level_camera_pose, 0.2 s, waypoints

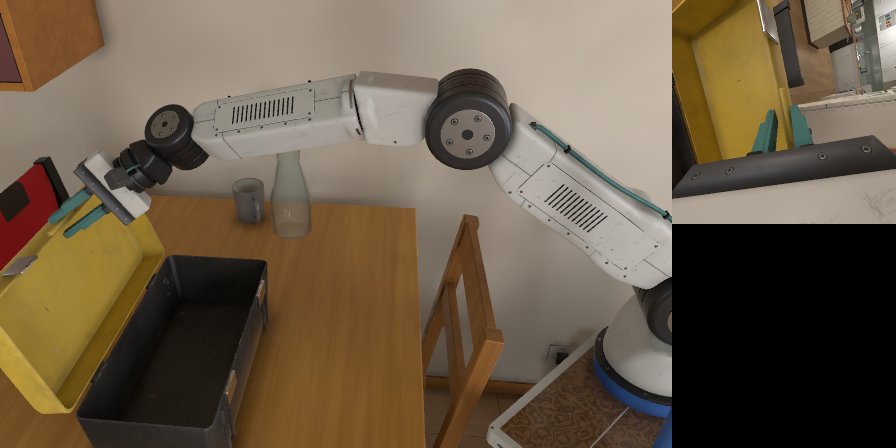R -423 477 723, -81 50 -30, -54 -84 5, 20. Camera 1571, 0 55 83, 100 0 0
R394619431419550470446416505020

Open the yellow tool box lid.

R393620431420552469444417505019
